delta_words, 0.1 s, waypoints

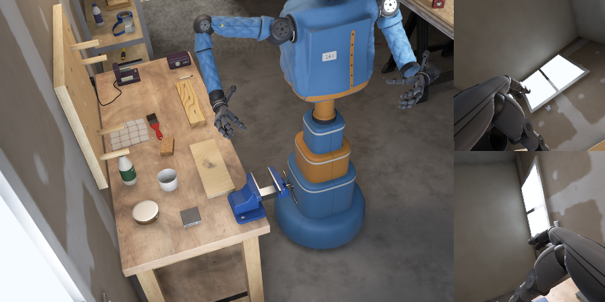R -83 1184 1366, 62 47 -63, -47 -42 -78, 96, tips 17 -13 122, 29 106 123, 6 107 125, -13 40 67. L 531 1047 1371, -99 -3 -17, -17 1 99, 96, tips 17 13 122, 29 -106 124, 6 -107 125, -18 -107 121. Camera 1501, -7 69 72, 99 10 0

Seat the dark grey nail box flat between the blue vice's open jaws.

R left 21 down 2 near 64 tipnear 1 ccw 3 tipleft 24t500500500r500500500 L right 0 tipaway 0
